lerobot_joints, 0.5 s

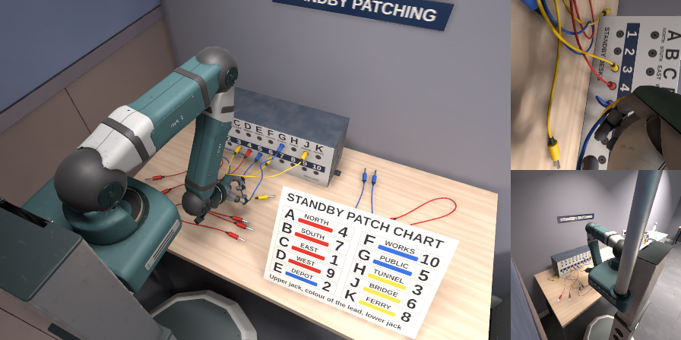R joints 11 78 132 -89 -60, 425 -95 78, 42 -62 -67, 84 54 3, 12, tips 17 28 107, 17 66 108, 6 44 75. Torso joints 793. Base. Camera -150 -433 963, 58 30 -76, 42 -91 -5
{"j1.pos": 11.3, "j2.pos": 78.0, "j3.pos": 132.4, "j4.pos": -89.3, "j5.pos": -60.1, "grip.pos": 12, "thumb_x.pos": 16.8, "thumb_y.pos": 27.9, "thumb_z.pos": 106.7, "index_x.pos": 17.5, "index_y.pos": 65.5, "index_z.pos": 108.1, "middle_x.pos": 6.4, "middle_y.pos": 43.8, "middle_z.pos": 74.5, "t1.pos": 792.5, "forward.pos": 0.0, "left.pos": 0.0, "turn_left.pos": 0.0}

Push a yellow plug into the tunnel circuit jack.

{"j1.pos": 16.4, "j2.pos": 81.3, "j3.pos": 126.2, "j4.pos": -83.7, "j5.pos": -55.5, "grip.pos": 13, "thumb_x.pos": 17.1, "thumb_y.pos": 27.3, "thumb_z.pos": 106.9, "index_x.pos": 17.6, "index_y.pos": 65.6, "index_z.pos": 108.5, "middle_x.pos": 6.6, "middle_y.pos": 43.7, "middle_z.pos": 74.5, "t1.pos": 792.5, "forward.pos": 0.2, "left.pos": 0.0, "turn_left.pos": 0.0}
